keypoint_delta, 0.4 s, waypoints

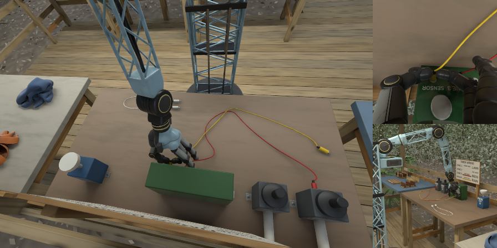R -143 647 202, 1 92 -40, 99 -5 -9, 6, tips 0 -17 160, 30 94 176, 0 12 161, -30 94 176. Camera 698, -11 86 50, 99 13 0

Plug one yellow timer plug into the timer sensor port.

R503499490506500498494501499t500520487i500500500m500472480r500500500
